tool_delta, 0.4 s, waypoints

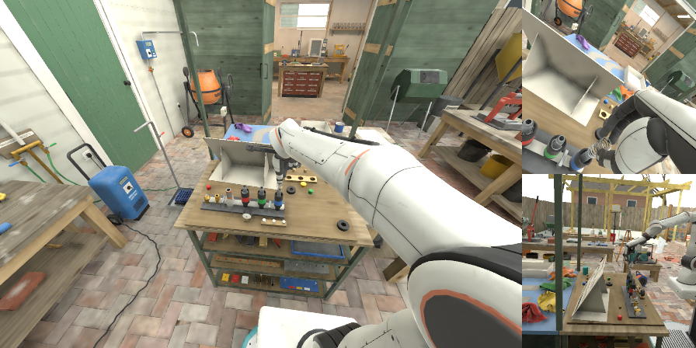R 82 473 555, 0 100 3, 23 -3 97, 19, tips 21 46 177, 34 86 178, 9 86 178, -15 61 79, -31 59 72. Base. Head 6 40. Camera 712, 0 64 77, 100 0 0

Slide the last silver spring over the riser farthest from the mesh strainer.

R499500501500500499486t499507498i500497499m500495498r500501500l501500500 B500500500
